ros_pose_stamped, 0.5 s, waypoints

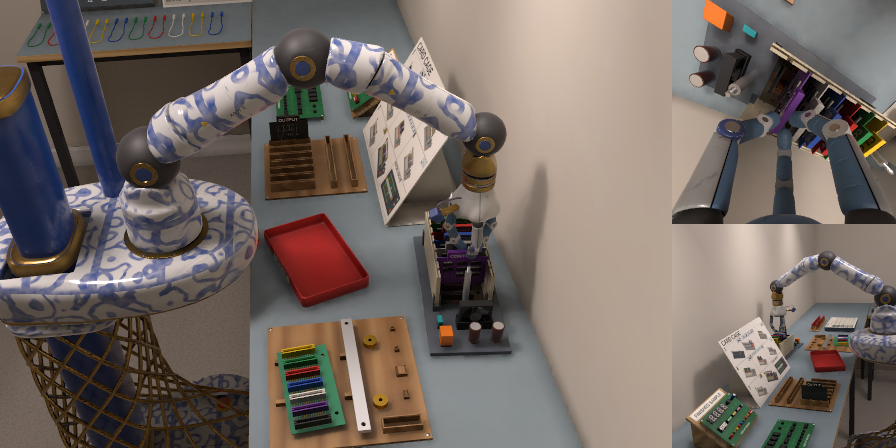R 637 -74 122, -1 0 -100, 8 100 0, 13, tips 0 -14 147, 13 8 147, -12 8 146. Base. Camera 320 -1063 1003, 5 78 -63, 100 -9 -3
pose: {position: {x: 0.6369, y: -0.0742, z: 0.1223}, orientation: {x: -0.041, y: -0.999, z: 0.001, w: 0.003}}
gripper: {position: 0.0129}
thumb: {thumb_x: 0.0000, thumb_y: -0.0141, thumb_z: 0.1469}
index: {index_x: 0.0128, index_y: 0.0077, index_z: 0.1467}
middle: {middle_x: -0.0123, middle_y: 0.0077, middle_z: 0.1464}
base: {forward: 0.0000, left: 0.0000, turn_left: 0.000}

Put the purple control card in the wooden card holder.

pose: {position: {x: 0.6361, y: -0.0743, z: 0.1222}, orientation: {x: -0.041, y: -0.999, z: 0.001, w: 0.002}}
gripper: {position: 0.0000}
thumb: {thumb_x: 0.0000, thumb_y: -0.0034, thumb_z: 0.1417}
index: {index_x: 0.0014, index_y: 0.0008, index_z: 0.1408}
middle: {middle_x: -0.0014, middle_y: 0.0008, middle_z: 0.1406}
